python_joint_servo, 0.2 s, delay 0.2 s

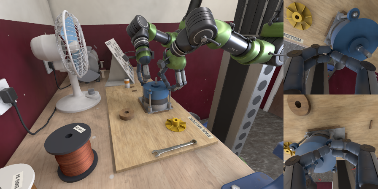R joints -21 18 89 38 -86 120, 543 39 109, 1 5 -100, -7 -100 -5, 2, tips 0 -10 129, 12 9 130, -12 9 131. L joints 0 -2 114 43 -91 119, 470 133 108, 4 -10 -99, 34 -93 11, 2, tips 0 10 129, 12 -8 131, -12 -10 131. Torso joints 749. Base. Camera 721 562 322, -27 -86 -44, -95 32 -3
right.servo_j([-0.374, 0.310, 1.558, 0.661, -1.507, 2.089])
right.gripper.move(0.002)
right.move_thumb(0.000, -0.010, 0.129)
right.move_index(0.012, 0.009, 0.130)
right.move_middle(-0.012, 0.009, 0.131)
left.servo_j([0.003, -0.043, 1.983, 0.750, -1.589, 2.069])
left.gripper.move(0.002)
left.move_thumb(0.000, 0.010, 0.129)
left.move_index(0.012, -0.008, 0.131)
left.move_middle(-0.012, -0.010, 0.131)
torso.move(0.749)
base.move(0.000, 0.000, 0.000)

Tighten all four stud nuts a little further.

right.servo_j([-0.373, 0.310, 1.557, 0.661, -1.506, 2.089])
right.gripper.move(0.000)
right.move_thumb(0.000, 0.004, 0.117)
right.move_index(0.012, -0.003, 0.123)
right.move_middle(-0.012, -0.004, 0.123)
left.gripper.move(0.000)
left.move_thumb(0.000, 0.004, 0.127)
left.move_index(0.012, -0.003, 0.129)
left.move_middle(-0.012, -0.004, 0.129)
